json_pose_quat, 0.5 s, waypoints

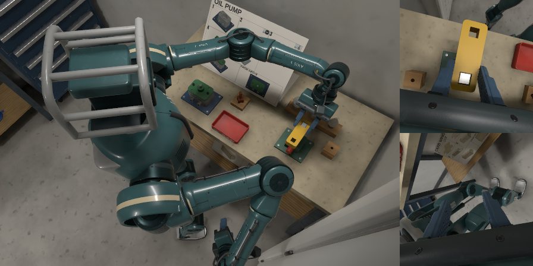R 223 -252 45, 9 65 -75, 23 -75 -62, 50. L 528 17 186, -34 -29 -90, -69 72 3, 37. Base. Camera 212 -381 1100, -3 43 -90, 99 -13 -9
{"right": {"position": [0.223, -0.252, 0.045], "rotation": [0.342, -0.932, -0.093, -0.080], "gripper": 0.050}, "left": {"position": [0.528, 0.017, 0.186], "rotation": [0.216, 0.367, -0.902, 0.072], "gripper": 0.037}, "base": [0.000, 0.000, 0.000]}

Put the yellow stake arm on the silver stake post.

{"left": {"position": [0.528, 0.016, 0.185], "rotation": [0.215, 0.367, -0.902, 0.072], "gripper": 0.068}}
